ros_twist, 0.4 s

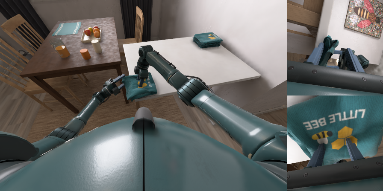R 561 26 802, -5 19 -98, -98 -22 1, 54. L 587 127 800, 61 -77 18, -4 20 98, 56. Base. Head 0 54. Camera 102 0 1285, 58 0 -81, 0 -100 0

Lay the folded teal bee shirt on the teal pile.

right_twist: {linear: {x: 0.000, y: 0.000, z: 0.000}, angular: {x: 0.00, y: 0.00, z: 0.00}}
right_gripper: {position: 0.054}
left_twist: {linear: {x: 0.009, y: -0.007, z: 0.007}, angular: {x: 0.26, y: 0.06, z: 0.01}}
left_gripper: {position: 0.049}
cmd_vel: {linear: {x: 0.000, y: 0.000}, angular: {z: 0.000}}
head: {pan: 0.00, tilt: 0.00}
